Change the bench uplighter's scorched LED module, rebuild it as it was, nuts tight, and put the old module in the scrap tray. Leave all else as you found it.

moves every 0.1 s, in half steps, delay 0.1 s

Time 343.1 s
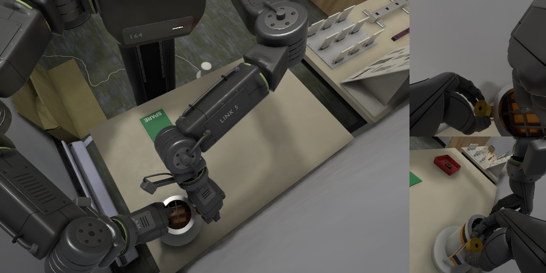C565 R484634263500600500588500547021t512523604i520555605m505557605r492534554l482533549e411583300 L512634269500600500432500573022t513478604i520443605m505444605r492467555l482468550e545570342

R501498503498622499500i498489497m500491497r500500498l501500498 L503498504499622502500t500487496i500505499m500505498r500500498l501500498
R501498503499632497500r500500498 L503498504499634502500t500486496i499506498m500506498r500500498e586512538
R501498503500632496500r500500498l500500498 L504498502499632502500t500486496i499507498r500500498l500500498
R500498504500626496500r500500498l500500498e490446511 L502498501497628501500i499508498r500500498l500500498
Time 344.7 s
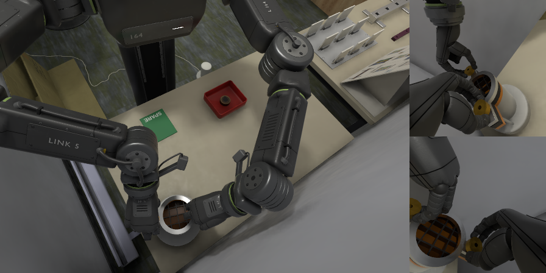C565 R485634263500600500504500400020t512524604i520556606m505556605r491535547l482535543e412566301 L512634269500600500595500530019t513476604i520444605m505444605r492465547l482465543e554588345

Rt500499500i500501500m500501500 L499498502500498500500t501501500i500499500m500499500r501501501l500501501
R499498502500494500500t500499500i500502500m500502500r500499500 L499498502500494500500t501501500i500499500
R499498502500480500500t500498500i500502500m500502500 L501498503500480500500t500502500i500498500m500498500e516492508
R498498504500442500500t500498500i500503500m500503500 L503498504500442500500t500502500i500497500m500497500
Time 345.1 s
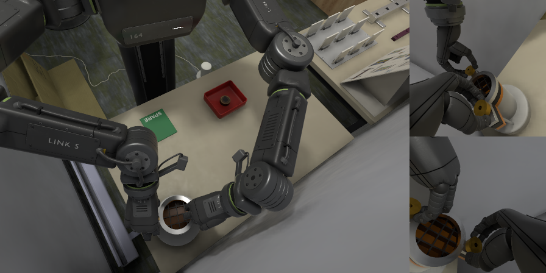C565 R485634263500600500505500400023t512522604i520557606m505558605r492535547l482535543e412566301 L512634269500600500595500531023t514478605i520442605m505443605r492465548l482466544e554587345

R500498504500404500500t500496500i500504500m500503500e440506514 L503498504500404500500t500503500i500497500
R497498505500380500500t500497500r500500502l500500501 L501500507500380500500t500502500
R498498504500372500500r500499503l501498502 L498498508497372501500t500502500r500500501l500500501e521404517
R497496501499372497500r500499506l500499504 L497498507498374504500m500499500r499500503l500500502e488400503
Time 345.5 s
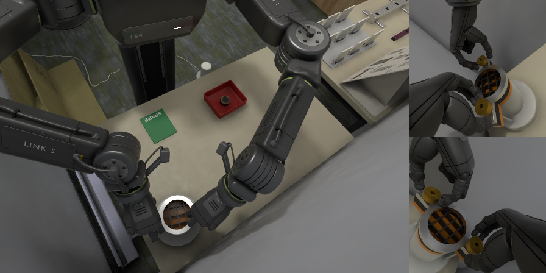C565 R485634264499600502547502412030t512519604i520561606m505561605r492535548l482535543e404567303 L513634269502600501573498569028t513481604i520439605m505440605r492465548l482466544e563581349

R499496497497374496500l500499503 L497498505498376504500t499501500r499501503l500501502
R500494496498374495500 L498498504496372503500r499501505l501502503
R501496498498368495500l500500501 L501498503497366501500l501502503
R502496501500362496500r500500501l501499502 L502496501496360500500t500501500r500500503
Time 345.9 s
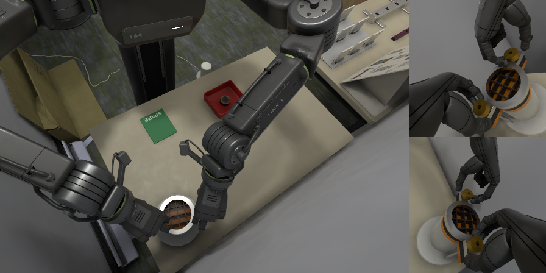C565 R484634263497600501594503465031t512518604i520562606m505562605r492534553l482533547e399572304 L512634269501600502510498599030t513482604i520439605m505439605r492466552l482467546e559567349

R503496504501358494500r500500502e585554474 L500496500496358498500
R504496506503384495500l500500501 L499496502496384498500r500500501l500500501e418526468
R504496506503426495500i499499500l500500501 L499496506498428499500r500500501
L498498508
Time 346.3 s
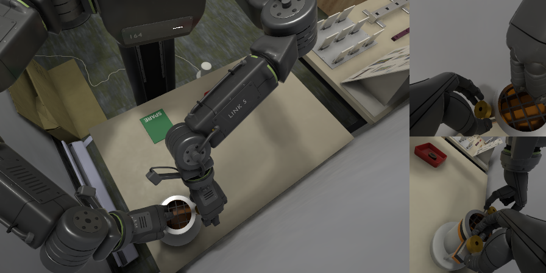C565 R484634263499600500592501538031t512518604i520562606m505561605r492533555l482532549e409581300 L512634269500600500439500579031t513482604i520439605m505439605r492467554l482468549e545566343

Rl500500501 Ll500499501
hold
hold
hold
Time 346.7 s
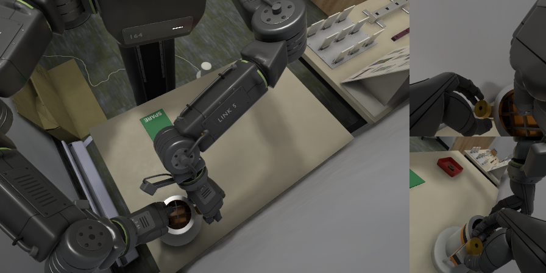C565 R484633263500600501585500552031t512518604i520561606m505561605r492534555l482532550e413582300 L512634269500600499428501569031t513482604i520439605m505439605r492467555l482467550e542568342

Ri500499500 Lt500499500i500501500
Rt500504500i500494500m500495500 Lt500495500i500505500m500505500
Le504512500
R500498504497502501500t500504500i500495500m500495500 L503498504500502500500t500495500i500505500m500505500
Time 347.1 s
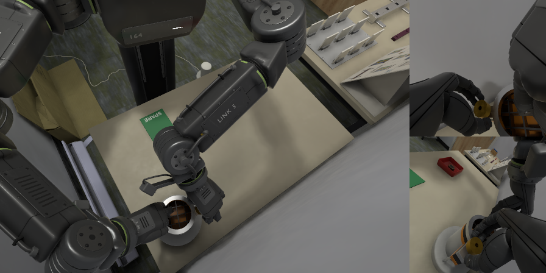C565 R484634263500600501586500552026t512520604i520558606m505559605r492534555l482533550e413582299 L512634269500600500428500569026t513480604i520442605m505442605r492467555l482467550e542568342

R501498503497504501500t500504500m500499500 Lt500498500i500502500m500501500e509518500
R501498503500512500500i500497499m500498499 L501498503500510500500t500492498i499504499m500503499r500500499l501500499
R501498503500524500500t501509498i500494498m500495498r500500498l500501499 L501498503500524500500t501485496i499507498m500505498r500500497l501500498
R501500503500560500500t502515495i499491497m500492497l501500498 L502500501500560500500t501482494i499509497m500507497
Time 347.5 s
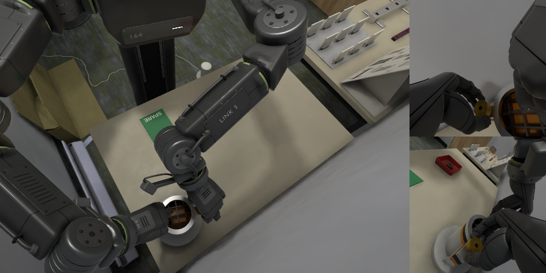C565 R484633263500600500587500548021t512523604i520555606m505557605r492534555l482533550e412582300 L512634269500600500430500572020t513477604i520444605m505445605r492467555l482467549e544570342

R501500503499596502500t502515495m500492497r500500497l501500498e434474518 L504500502500596500500t502482494i499510497m500507497l501500498
R501498503500622500500t502516495i498490497m500490497l501500498 L503498504500622500500m500506498r500500498l500500498
R501498503498632499500t502515495r500500498l501500498e448434522 L503498504499634502500r500500498
R501498503499632497500r500500498l500500498 L502498501499632502500r500500498l500500498
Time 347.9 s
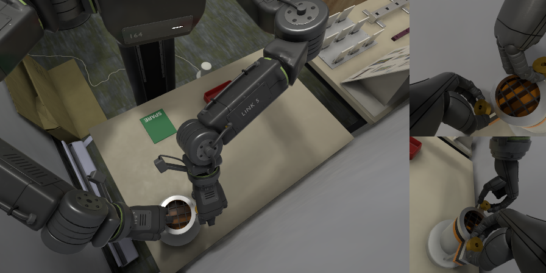C565 R484634263497600500600503498019t513525604i520554605m505557605r492533552l483533547e403578302 L512634269500600501476499597018t513476604i521444605m505446604r492467552l482467547e554570346

R500498504498626495500r500500498l500500498e495438511 L502498501496628503500
R500498504498624495500 L500498500496626503500t501485496i498512497r500500498l500499498
R501498503497626496500t500515495r500500498l500500498 L500496500496628503500
R502498501496632498500 L500496500496632503500
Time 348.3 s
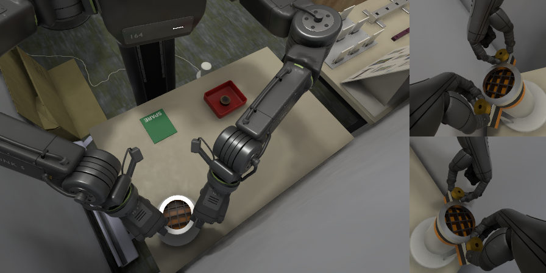C565 R485634264499600501573502432018t513525604i520554605m505557605r492533550l482533545e400568304 L513634269501600501547498588018t513475604i521444605m505446604r492467550l482467545e564575350

R500498500496636498500e582486481 L500498500498636504500r500499499l500499499e430566465
R500498500496612500500r500501499l500501499 L498498504497612505500
R499498502496570500500 L497498505497570505500t499488496i498510497m500505498r500499499l500499499
L497498505498534504500t498489497i498509498m500504499r500499499
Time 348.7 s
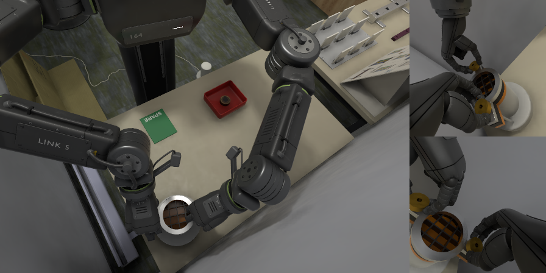C565 R485634263500600501513501401019t513524604i520554605m505556605r492534548l482534544e410565302 L513634268501600500592499538018t514475604i521443606m505446604r492466548l482465544e557586346

Lt498492497i499507498m500503499
Rt502516495r499501499l500501499 Lt499493498i499508498m500503499r500499499
L500498504500500500500t499494498i499507498m500502499
Rt501511497i499494498m500494498 Lt500495499i499505499
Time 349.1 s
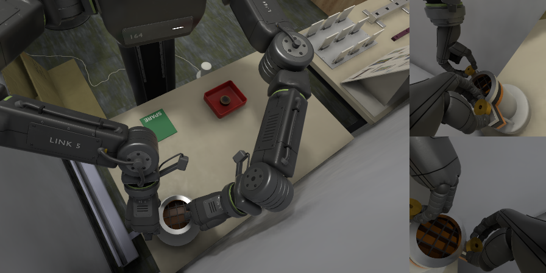C565 R485634263500600500504500400019t513524604i520554605m505556605r492535548l482534543e413565301 L512634269500600500595500530019t513476604i520444606m505446605r492465547l482465543e554587345

Rt500503499i500498499m500498499r501500500l500499501 Lt500498500i500501500m500501500
Rt500499500i500501500m500501500r501499501 L500498504500498500500t500501500i500499500m500499500
R499498502502494501500t500499500i500501500m500501500 L500498504500494500500t500501500i500498500
R499498502502480501500t500498500i499502500m500502500 L500498504500480500500t500502500i500498500m500498500
R499498502500442500500t500498500i500502500m500502500e461504508 L501498503500442500500t500502500i500498500m500497500e544478523
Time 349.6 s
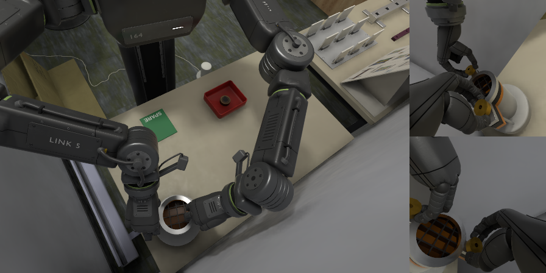C565 R485634263500600500505500400022t513522604i521556605m506558605r492534548l482534544e413565301 L512634269500600500595500531022t513478604i521442606m505444605r492465547l482465543e554587345

R498498504500404500500t499496500i500504500m500504500 L503498504500404500500t500504500i500496500m500496500
R499498506500380500500i500503500m500502500 L502498505500380500500i500497500r500500501l500501502
R497498505500372500500i500503500r500500501l500500501e447508515 L498498508499374502500t500503500i500499500m500498500r500501505l501502503
R497496501499374497500t500499500r500500503 L497498507498376504500m500499500l501502503
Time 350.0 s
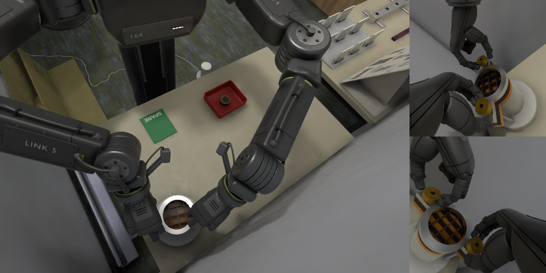C565 R485634264499600502547502412029t512519604i520559605m506561605r492534548l482534544e404566303 L513634268502600501572498569029t513481604i521438606m505441605r492465547l482465543e563581349

R499494497498378495500 L497498505498378504500r500501503l500501504
R502494496498376495500l500500501e493574492 L498498504496376503500m500499500r500500502l500500503e442436482
R501496498498370495500r499500501 L501496503497368501500
R500496500500362496500r499500502l500500501 L501496503496362500500r500500502l500500501
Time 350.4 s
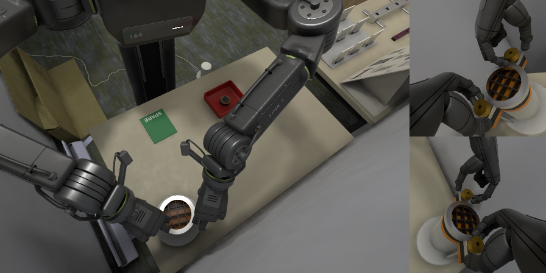C565 R484634264497600501593503463030t512518604i520561605m506561605r492534551l482534545e399571304 L512634269500600501511499599031t513482604i521439606m505439605r492466552l482467548e559567349

R501496503501358494500l500500501e582556472 L500496500496358498500l500500501
R505496504503380495500 L499496502496382498500r500500502e413526463
R506496507501422494500r500500502l500500501 L498496504499424497500
Rl501500501
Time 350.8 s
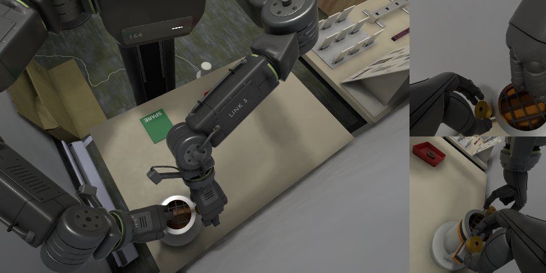C565 R484634263499600500593501537030t512518604i520561605m506561605r491534553l481534546e409581300 L512634269500600499440500580031t513482604i521439606m505439605r492466554l482467549e545565344

Rr500500502
Rl500500501 L499498506500496500500
Rl500500501
Rl500500501
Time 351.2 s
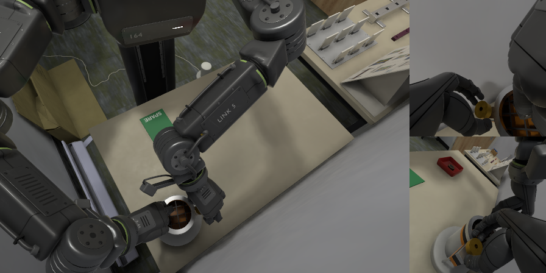C565 R485634263501600500585500552030t512518604i520561605m506561605r492534555l482534547e412582300 L512633269501600500428501569031t513482604i521439606m505439605r492466555l482467549e542567342

Rt500502500i500497500m500497500l501499503 Lt500497500i499505499m500502500
Rt500504500i500495500m500495500 Lt500495500i499507499m500504500
R501498503m500495500 Lt500495500m500504500e505518498
R499498502499502502500t500503501i500496500m500496500 Lt500496500i500503500m500504500
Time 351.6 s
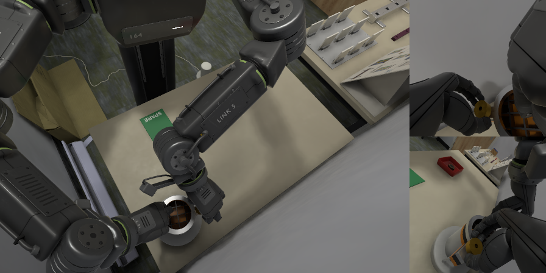C565 R485634263500600500585500552025t512520604i520557605m506558605r492534555l482533550e413582300 L512634269501600500428501569024t513479605i520443605m505441605r492466555l482467549e542567342

R499498502499504502500t500503501m499500500 L503500504500504500500t500498500i500501500m501500500
R501498503500512500500t500502500m499497499 L503498504500510500500t500494498i500503499m500501499r500500499
R501498503500524500500t501509497i499495498m499494497r500500498l500500498 L503498504500524500500t501489497i499505499m500503499r500500497l501500498
R501500503500560500500t502514496i498493498m500491497 L501500503500560500500t501488497i499506499m500504499
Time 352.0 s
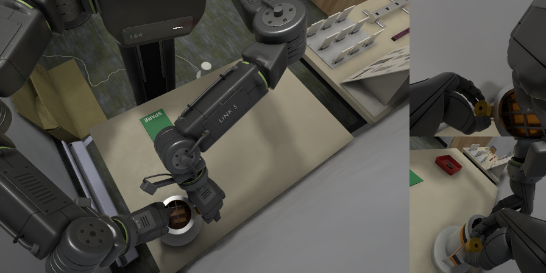C565 R485634263500600500587500549022t512522605i521556606m505557606r492534555l482533550e412582300 L512634269501600500430501572022t513478604i520444605m505444604r492466554l482467549e543569342

R501500503500596500500t501510497i499494498m500493498r500500497l501500498e437466517 L504498502499596502500t500488497m500504499
R501498503500620500500t502511497i499492498m500492498l501500498 L504498502499620502500t500487496i499507498r500500498l500500498
R501498503498628499500t502514496i499491498m500491497r500500498 L504498502499630502500t500484495i499508497m500505498r500500498
R501498503499626497500t502516495i498490497m500490497r500500498l500500498 L504498502499628502500r500500498l500500498
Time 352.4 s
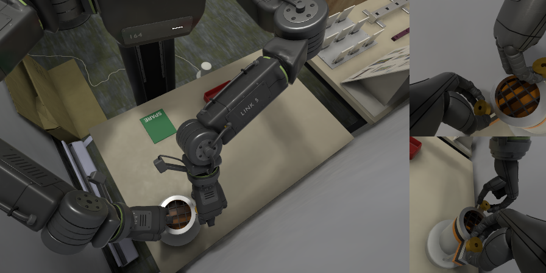C565 R485634263498600500600502498020t512524604i521555605m505556605r492534552l483533547e403578302 L512634269500600501475500597020t514477604i520444605m505445604r492466551l482467547e553569346

R500498504500622496500m500491497r500500498l500500498 L504498502497624501500t499484495i499510497m500507497r499500498l501499498
R502498505500620496500r500500498 L504498502496622503500r499500498
R502498505499624497500r500500498l500501498 L503498499496624503500
R501498503496630498500 L503496499496628503500m500508498r500499498l500500498
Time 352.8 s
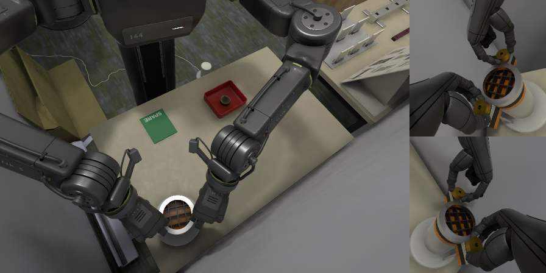C565 R485634263499600502575502434019t512524604i521555605m505555605r492533550l482533545e401566304 L512634269501600501544498590019t514476604i520444605m505444604r491466549l483466545e564575350

R502498501496636498500 L503496499498634504500e440572467
R502498501496618500500r500501498l500501499 L502498501497618505500
R501498503496578500500 L501498503497580505500e437518470
R501498503
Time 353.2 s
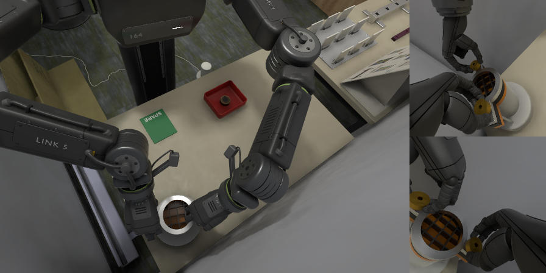C565 R485634263500600501515501401019t512524604i521555605m505555605r492534548l482534544e410563302 L512634269501600501591499541019t515476604i521444605m506444605r492465547l482466543e558586347

hold
Lt497485495i498511497r500499499l500499500
Rr500501499l500501499
hold
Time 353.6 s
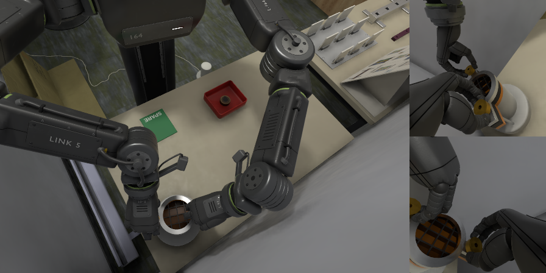C565 R485634263500600500504500400019t512523604i520555605m505555605r492534547l482535543e413564302 L512634269500600500595500530019t514476604i521444605m506444605r492465547l482466543e554586345

Rt502513496i498492498m500493497r500501500 Lt498488497i498508498m499507498
Rt501505499i499497499m500497499r500500501l500499500 Lt500495499i499503499m500503499
Rt500499500i500501500m500501500r500499501l500499501 Lt501500500i500499500m500499500
R501498503500496500500t500499500m500501500r500499500 L501498503500496500500t500501500
R501498503500486500500t500498500i500502500m500502500 L501498503500486500500t500502500i500499500m500498500
R501498503502450501500t500498500i500502500m500502500 L503498504500450500500t500502500i500498500m500498500
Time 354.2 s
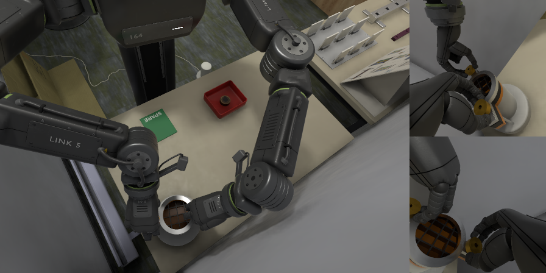C565 R485634263500600500505500400023t512522604i520556605m505556606r492535548l481534543e413564302 L512634269500600500595500531022t514477604i521442605m505443605r492464547l482465543e554586345

R500498504502410501500t500496500i500504500m500504500e442508510 L503498504500410500500t500503500i500497500m500497500
R498498504500382500500t500497500i500503500 L502498505500382500500i500497500
R496498505501372498500m500503500r500500502l500500501 L498498508499374502500
R496498503499374497500t501499500r500499505 L496498509498374504500t499502500i499500500r500501503l500501503
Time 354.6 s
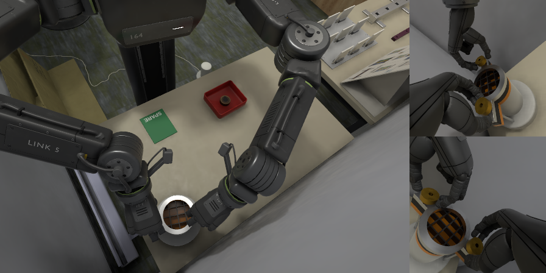C565 R485634263498600502544502410029t512518604i520560605m505560606r492534547l481534543e406564303 L513634268502600501575498566028t514480604i521439605m505440605r492464547l482465543e562581349

R498496499498378495500l501499504 L497498507498378504500
R500494496498378495500e487568494 L498498504496378503500r500502506l500501505
R502496496498372495500r500500502 L502496501497372501500t499501500r500501504e441478474
R502496501500364496500r500500502 L502496501496364500500r500500503
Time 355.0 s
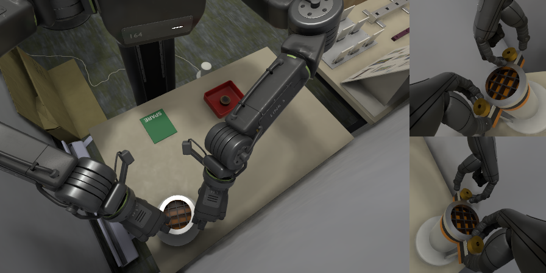C565 R484634263497600501592503460031t512518604i520560605m505562606r492533552l482534547e400570304 L512634269501600501514499599030t513482604i520439605m505439605r492466550l482466546e560566349

R503496504501358494500i500501500l500500501 L500496500496358498500r500500502l500500501
R502496505501372494500r500500502l500500501e590542474 L499496502496372498500l500500501
R502496505501414494500l500500501 L497496505498414499500r500500502
Rl500500501 Ll501501502
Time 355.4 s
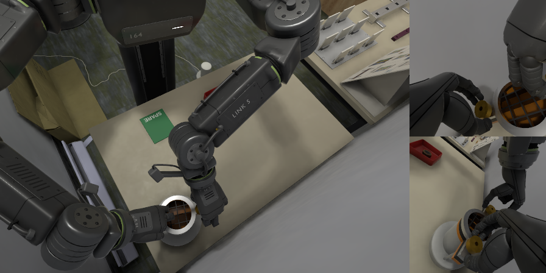C565 R484634263499600500594501535032t512518604i520561605m505562606r492533554l482533548e408581300 L513634269500600500442500582030t513482604i520439605m505439605r492466554l482467549e547567344

Rl500499502
R502498505
hold
Rt500501500i500499500m500498499 Lt500499500i500502500m500502500
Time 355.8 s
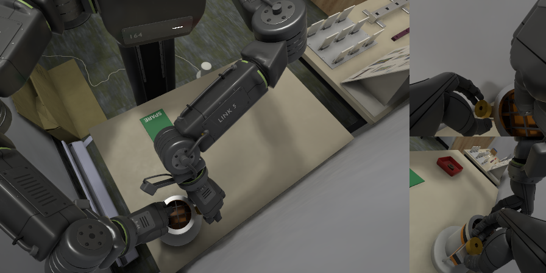C565 R484634263500600500586500552032t512518604i520561605m505562606r492533555l482533550e412582300 L512634269500600499428501569030t513482604i520439605m505439605r492466555l482468550e543568342

Rt500504500i500495500m500494499 Lt500496500i500505500m500505500e501512498
Rm500495500 Li500505500
Rt500504500i500495500m500496500 Lt500496500i500505500m500505500e505520498
R501498503499502502500t500503500i500496500m500499500 L503498504500502500500t500496500
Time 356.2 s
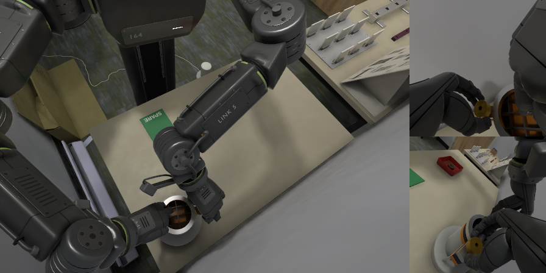C565 R484634263500600500586500552025t513520604i520558605m505558605r492533555l482532550e413582300 L512634269500600500428500569024t513479604i520443606m505443605r492466555l482468550e543568342

R501498503500508500500t500503500m500501500 L501498503500508500500t500496499i500503499m500502499l500500499
R501498503500520500500t500504499i499498499m500497499l500500499 L501500503500520500500t501489497i499506498m500504498r500500498l500500498
R501498503500552500500t501511497i499495498m500493498r500500498l501500498e463486509 L502500501500552500500t501483495i499509497m499507497
R501498503499590502500t501514496i498494498m500492497 L504500502500590500500r500500497l501500498
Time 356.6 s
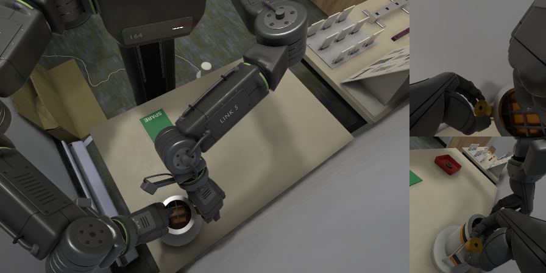C565 R485634263500600500588500548022t513522604i521555605m505557605r492533555l482532550e412582300 L512634269500600500431500572020t513478604i520444605m505446605r492466555l482468550e545570342

R501498503499616502500i499493498r500500497l501500498 L504498502500616500500t501483495i499510498m500507498l501500498
R503498504498628499500t502514496i499492498m500492497l501500498e445434523 L503498504499628502500r500500498
R503498504499628497500r500500498 L501498503499628502500i499510497r500500498l500500498
R502498505500622496500r500500498l500500498e491430514 L502498501496624503500t500485495r500500498l500500498
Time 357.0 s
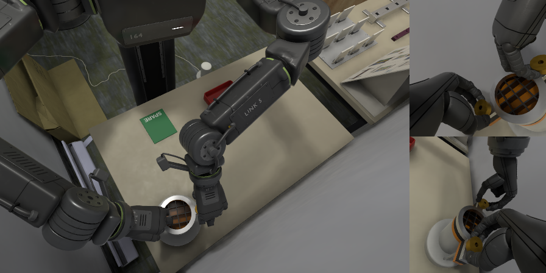C565 R485634263497600500600503493019t513524604i521555605m506556605r492533552l483532547e402575303 L512634269501600501481499598018t514476604i520444606m505447605r492466552l483468547e557570347

R502498505500620496500i498493498r500500498l500500498e503470504 L502498501496620503500t500487496i498510497r500500498
R503498504500622496500 L502498501496622503500t500488496m500506497r500500498l500499498
R502498501497630496500r500500498l500501498 L500498500499628502500t500487496r500500498
R502498501496636498500 L502498501499634502500t500486496i499511497
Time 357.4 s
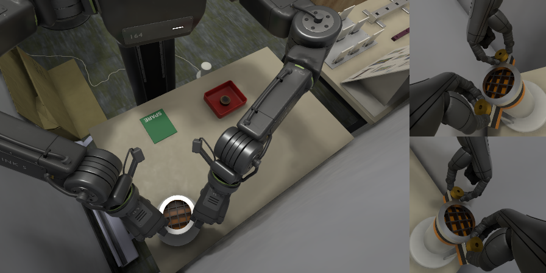C565 R485634263498600502572503431019t512524604i520555605m506556605r492533550l483533545e401567304 L513634269501600501549499587018t514476604i520444606m506446605r492466550l482467545e564577350

R502496501496626500500e582488481 L501498503498626504500t500485496m499507498r499499499l500499499e422552459
R502496501496588500500r499501499l500501499 L500498504499588506500
L499498506499548506500i498513496r500499499
L499498506t499487496i498511497m500506498r500499499l500499499
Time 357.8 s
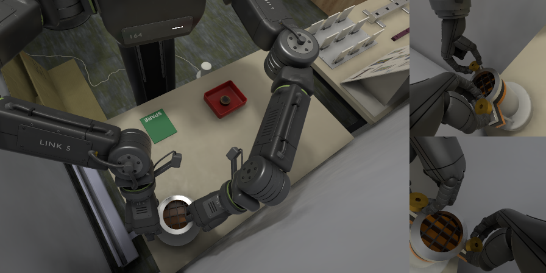C565 R485634263500600501512501401019t513524604i520554605m506556605r492533549l482534544e411566302 L513634268501600500593499538017t514475604i521443606m505447605r491466548l482466544e556587346

Lt499490497i498510497m500505498
Rt501515495r500501499l500501499 Lt500491497i498508497m500504498r500499499
Lt500492498i498509498
Rt501513496i499494498m499493498 Lt500492498i499508498m500503499
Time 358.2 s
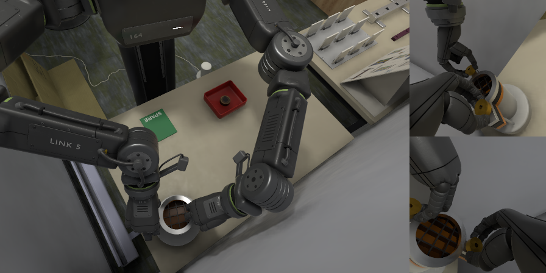C565 R485634263500600500504500400019t513524604i520554605m506556605r492535547l482535543e413566301 L512634268499600500595500530018t513476604i520444605m505447605r492464547l482465543e553587345

Rt501506498i500497499m500497499 Lt500496499i500504499m500502499
Rt501500500i500501500m501500500r500499501l500499501 Lt501500500i501500500m500500501
R501498503500496500500t500499500m500501500 L502498505500496500500t500501500i500499500m500499500
R501498503500490500500t500499500i500502500m500502500 L502498505500488500500t500502500i500498500m500498500
R500498504500458500500t500499500i500502500m500503500 L503500504500458500500t500502500i500498500m500498500
R500498504500418500500t500497500i500504500m500504500e446504512 L501500503500418500500t500504500i500496500m500496500e560468528
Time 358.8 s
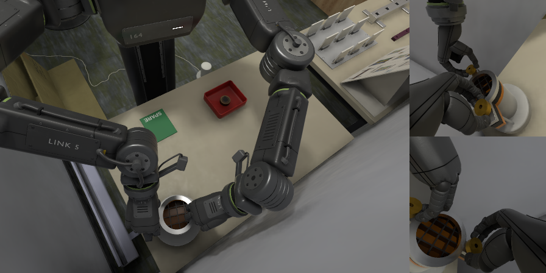C565 R485634263500600500508500400024t513521604i520556605m506557605r492534548l482534543e412566301 L513634268500600500594500534023t513478604i521441606m505444605r492464547l482465543e554587345

R498498504500386500500i500503500m500502500 L500498504500386500500t500504500m500494500r500501501l500501503
R497498505500374500500 L498498508499374502500i499498499m500496499r500502505
R496498503501372498500i500501500r500500503l501499503 L496498509498374504500i499500499m501498500r500501504l500502505
R497498501499376497500i500501500m500501500l500499503 L497498507498378504500l500501502
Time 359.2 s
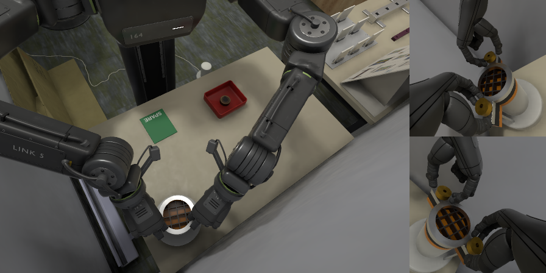C565 R485634264498600502564503423029t513519604i520559605m506560605r492534548l482534544e403567303 L513634269502600501557499582030t513482604i520438605m505439605r492466550l482466545e563578350

R499498497498378495500r500499503 L498498504496378503500r500499503l500500501
R502496496498374495500r500500502l500500501 L502496501497372501500l501500501e432452475
R503496499500366496500i500501500r500500502l501499502 L502496501497366501500r500500503
R502496501501360494500t500499500r500500502l501499502 L500494500496360498500
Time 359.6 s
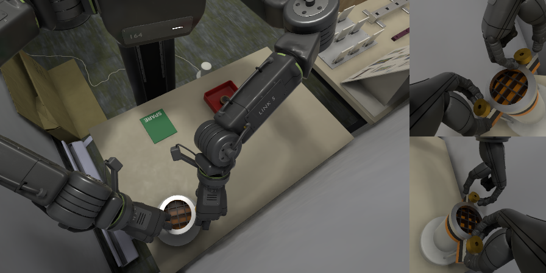C565 R484634263497600500598503483030t513518604i520560605m506561605r492533552l482533547e400573303 L512634269500600501491499600031t513482604i520439605m506439605r492465553l482467547e558566349

R502496505503366495500 L499496502496368498500l500500501e402524458
R504496506503404495500r500500502l500500501 L498496504499406497500r500501501l500500501
Rl500500501 L499498506500448500500l500500502
hold
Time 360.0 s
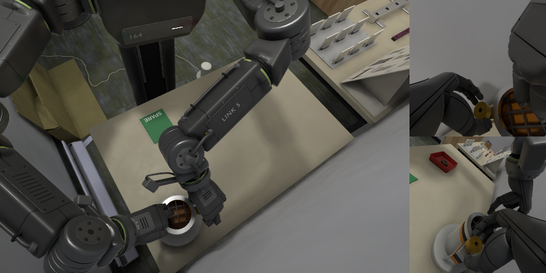C565 R484634263500600500588500548031t512518604i520561605m506561605r492533554l482532549e411582300 L512634269500600500432500573031t513482604i520439605m506439605r492466555l482467549e544567343

Rr500501501l500500501
hold
Li500499500m500501500
Rt500504500i500496500m499495500 Lt500496500i500504500m500505500
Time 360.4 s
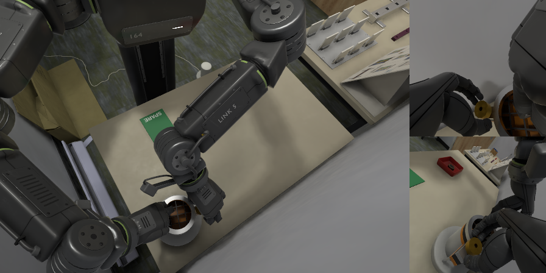C565 R485634263500600500586500552031t512518604i520561605m506561605r492534555l482532550e413583299 L512634269500600500428500569031t513482604i520438605m506439605r492466555l482467550e542567342

Le503512499
Rm500495500 Lt500496500m500505500e505518498
R500498504498502499500t500503500i500496500m500496500 L500498504500502500500t500501500i500504500
R498500504500508500500t500503501m500501500 L500498504500508500500e511514501
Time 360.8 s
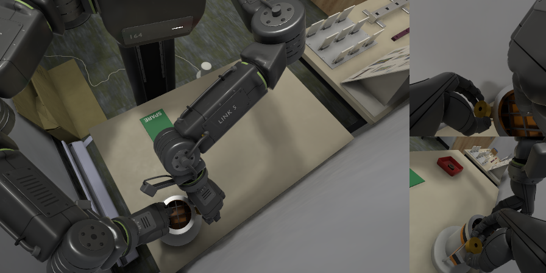C565 R485634263500600500586500552024t513521604i520557605m505557605r492534555l482532550e413583299 L512634269500600500428500569024t513480604i520442605m506444605r492466555l482467550e543569342

R498500504500516500500t500499500i499501500m500499499 L500500504500516500500t500497499i500499500m500502499e516510503
R499500502500544500500t501506498i499498499m500495498r500500499 L500500504500544500500t501489498i500502499m499505498r500500498l500500498
R501498503499582502500t501511497i499495499m500492498r500500497l501500498 L501500503500582500500t501483496i499506498m499508497
R500498504499614502500t501512497i499494499m500493498e428458521 L503498504500614500500t501483495i499507498r500500497e588502535
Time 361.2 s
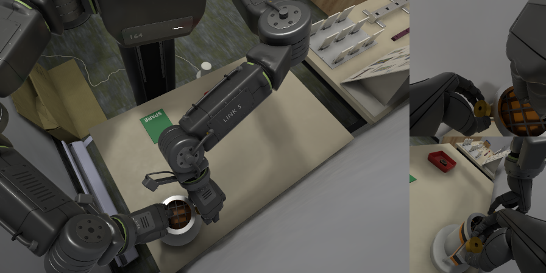C565 R484634263499600500592501538021t512523604i520557605m505556605r492534555l482532550e410583300 L512634269500600500439500579021t513478604i520444605m505445605r492466554l482467549e546570343

R500496504498630499500t502512497i499493499m500492498 L503498504499630502500m500509497l501500498
R502498505499632497500t502513496i499492498m500491497r500500498l501500498 L504498502497634501500i499507499r500500498
R502498505498628495500t502513496r500500498 L504498502496630503500t499485496r500500498l501500498
R502498505500624496500r500500498l500500498e505458504 L502496501496626503500t498486496i499508498m500510496r500500498l500500498
